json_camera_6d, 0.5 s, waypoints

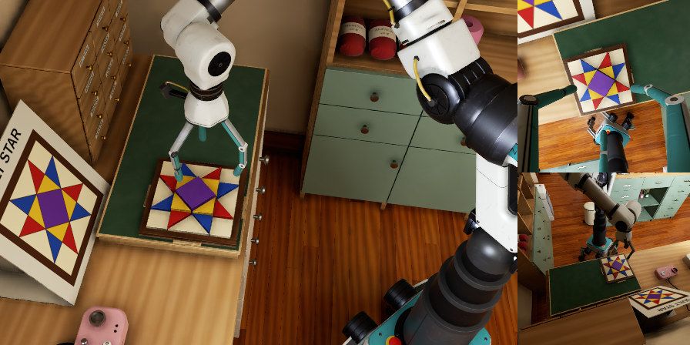R -107 -23 1259, -7 61 79, 77 -47 43, 118, tips 0 -66 200, 57 33 199, -57 33 200. Base. Camera 1165, 6 -61 -79
{"arm": {"position": [-0.107, -0.023, 1.259], "rotation": [-0.637, -0.634, 0.439, 0.768, -0.472, 0.433], "gripper": 0.118, "thumb": [0.000, -0.066, 0.200], "index": [0.057, 0.033, 0.199], "middle": [-0.057, 0.033, 0.200]}, "base": [0.000, 0.000, 0.000]}

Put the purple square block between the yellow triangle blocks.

{"arm": {"position": [-0.105, -0.032, 1.242], "rotation": [-0.637, -0.632, 0.441, 0.768, -0.474, 0.430], "gripper": 0.119, "thumb": [0.000, -0.066, 0.200], "index": [0.057, 0.033, 0.200], "middle": [-0.057, 0.033, 0.200]}, "base": [0.000, 0.000, 0.000]}
